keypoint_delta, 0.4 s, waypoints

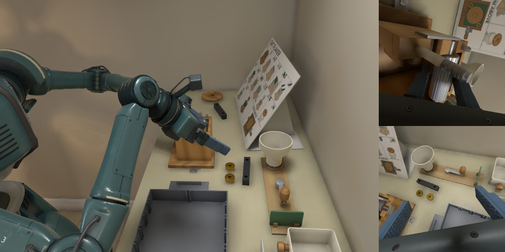R 20 380 573, 65 70 29, 40 1 -92, 110. L -8 509 823, 74 67 -7, 67 -74 -8, 40. Base. Camera 618, -4 52 85, 100 8 0

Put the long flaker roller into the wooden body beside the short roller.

R500500500 L466455506501500499493506500 B500500500
